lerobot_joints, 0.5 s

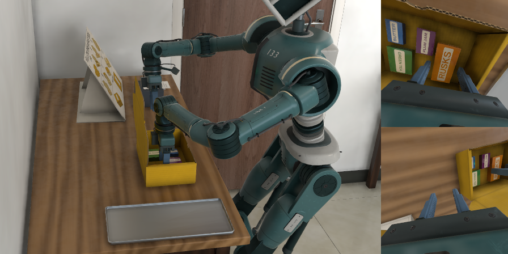R joints 58 50 -57 99 85 -90 39, 465 -209 121, -3 30 -95, -7 95 30, 40. L joints 69 24 -84 92 -110 88 -109, 456 67 46, 0 0 -100, -6 100 0, 65. Torso joints 401. Base. Camera 639 1604 976, -15 -88 -46, -99 15 4
{"right_j1.pos": 58.5, "right_j2.pos": 49.7, "right_j3.pos": -57.4, "right_j4.pos": 98.8, "right_j5.pos": 85.4, "right_j6.pos": -89.6, "right_j7.pos": 38.6, "right_grip.pos": 36, "left_j1.pos": 69.0, "left_j2.pos": 23.8, "left_j3.pos": -84.3, "left_j4.pos": 91.8, "left_j5.pos": -109.5, "left_j6.pos": 87.6, "left_j7.pos": -109.1, "left_grip.pos": 59, "t1.pos": 401.2, "forward.pos": 0.0, "left.pos": 0.0, "turn_left.pos": 0.0}

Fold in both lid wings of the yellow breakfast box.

{"right_j1.pos": 58.5, "right_j2.pos": 49.7, "right_j3.pos": -57.4, "right_j4.pos": 98.9, "right_j5.pos": 85.4, "right_j6.pos": -89.6, "right_j7.pos": 38.7, "right_grip.pos": 36, "left_j1.pos": 73.5, "left_j2.pos": 35.9, "left_j3.pos": -77.2, "left_j4.pos": 103.2, "left_j5.pos": -98.8, "left_j6.pos": 94.2, "left_j7.pos": -107.0, "left_grip.pos": 59, "t1.pos": 401.2, "forward.pos": -0.2, "left.pos": -0.1, "turn_left.pos": 0.0}
